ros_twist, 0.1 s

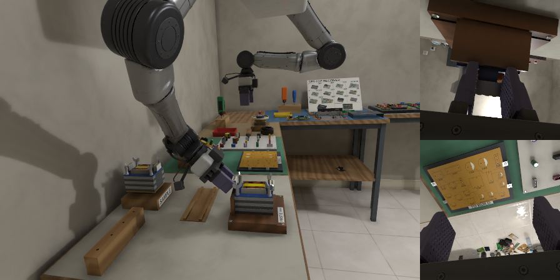R 143 -260 253, 0 0 -100, 1 -100 0, 94. L 109 241 93, -71 -7 -70, 10 -99 0, 29. Base. Camera -59 857 379, 32 -92 -25, -95 -31 -7

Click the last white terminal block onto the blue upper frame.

right_twist: {linear: {x: 0.000, y: 0.000, z: 0.000}, angular: {x: 0.00, y: 0.00, z: 0.00}}
right_gripper: {position: 0.094}
left_twist: {linear: {x: -0.007, y: 0.001, z: 0.017}, angular: {x: 0.00, y: 0.00, z: 0.05}}
left_gripper: {position: 0.000}
cmd_vel: {linear: {x: 0.000, y: 0.000}, angular: {z: 0.00}}
